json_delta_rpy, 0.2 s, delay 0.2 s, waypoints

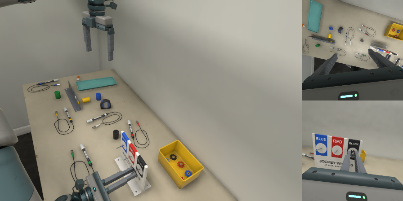R 387 -403 148, 92 -39 0, -39 -92 0, 17. L 602 -26 490, 0 0 -100, 0 -100 0, 128. Base. Camera 56 -619 830, 71 37 -60, 54 -83 12

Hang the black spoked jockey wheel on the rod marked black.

{"right": {"position": {"x": 6.0, "y": -2.7, "z": -0.2}, "rotation": {"roll": 0.1, "pitch": 0.7, "yaw": 0.1}, "grip": 0.10}, "left": {"position": {"x": -0.1, "y": -0.6, "z": 0.1}, "rotation": {"roll": -0.1, "pitch": -0.1, "yaw": 0.0}}, "base": {"forward": -0.3, "left": -0.8, "turn_left": 0.0}}
